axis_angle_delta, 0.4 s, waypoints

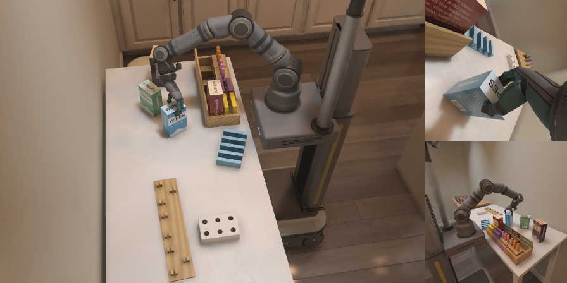R 504 16 127, 21 12 -97, -46 89 1, 48, tips 13 9 105, 18 70 106, 3 70 105. Base. Camera 529 1254 1373, -9 -64 -76, -99 14 1

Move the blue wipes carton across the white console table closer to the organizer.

position: 0.0 0.0 0.0; rotation: 0.89 0.45 0.02 0.2; gripper: 6.4; thumb: 0.0 -1.1 0.0; index: 0.1 1.0 0.0; middle: 0.0 1.0 0.0
base: 0.0 0.0 0.0
